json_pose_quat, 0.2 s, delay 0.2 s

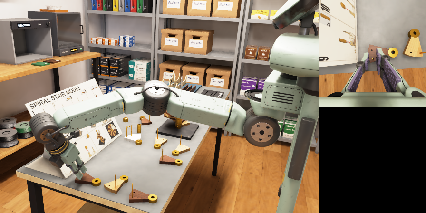R 767 292 47, 2 -50 -87, -100 -5 0, 18. Base. Camera 130 910 604, 44 -83 -34, -88 -48 4
{"arm": {"position": [0.767, 0.292, 0.047], "rotation": [0.178, 0.699, -0.667, 0.187], "gripper": 0.018}, "base": [0.000, 0.000, 0.000]}

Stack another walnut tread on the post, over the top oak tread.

{"arm": {"position": [0.767, 0.292, 0.048], "gripper": 0.000}}
